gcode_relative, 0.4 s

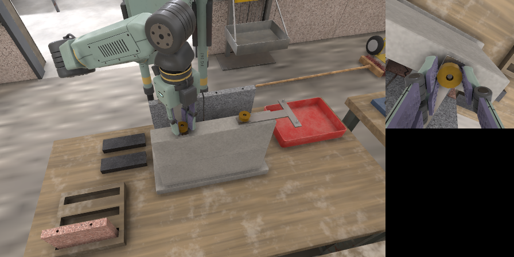R 646 116 285, 0 0 -100, 68 -74 0, 28. Base. Camera 1032 190 711, -66 -8 -75, -8 100 -4

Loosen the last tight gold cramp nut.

G91 G1 X0.0 Y-0.1 Z-0.6 A0.0 B0.0 C-0.8 S37.1
